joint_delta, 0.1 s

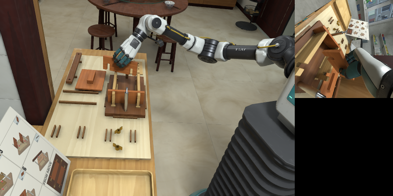R joints 32 57 80 79 -76 -82, 542 -538 172, 49 -25 -83, 44 90 -1, 8, tips 16 34 124, 21 57 125, 4 56 125, -13 55 121, -28 53 109. Torso joints 393. Base. Camera 776 415 777, -29 -72 -63, -95 30 10

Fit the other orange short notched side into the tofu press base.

R477566454634469378492t500507498i500496499m500498499r500499500l500501500 B500500500
